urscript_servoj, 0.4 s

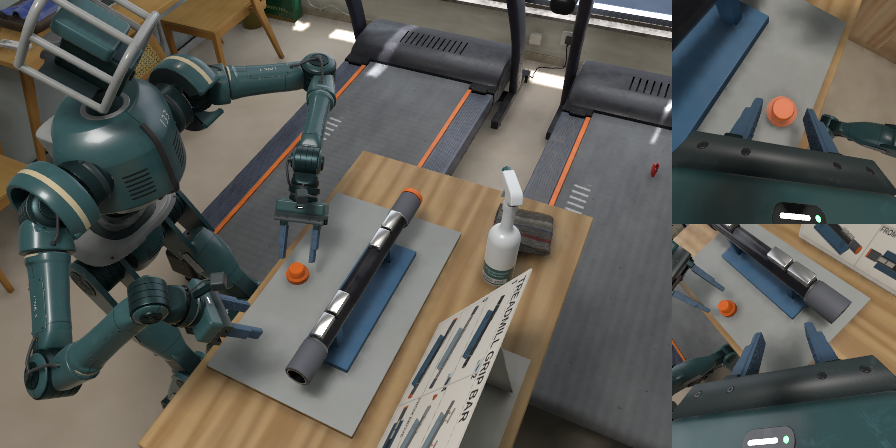R joints 42 45 -16 112 -101 90 -14, 491 -208 167, 39 56 -73, 82 -57 0, 56. L joints 83 47 -93 115 -92 42 -9, 438 31 69, 18 -67 -72, -97 -26 -1, 58. Torso joints 352. Base. Camera 998 -666 1082, -38 58 -72, 87 48 -7
servoj([0.7366, 0.7881, -0.2717, 1.9563, -1.7571, 1.5741, -0.2427]) # right
rq_move(125) # right
servoj([1.4459, 0.8186, -1.6156, 2.0148, -1.6032, 0.7276, -0.1583]) # left
rq_move(121) # left
set_torso([0.352])
set_base([0.000, 0.000, 0.0000])

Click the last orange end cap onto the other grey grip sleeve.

servoj([0.7361, 0.7884, -0.2711, 1.9557, -1.7564, 1.5734, -0.2439]) # right
servoj([1.3940, 0.7648, -1.6388, 1.9718, -1.6747, 0.6787, -0.1353]) # left
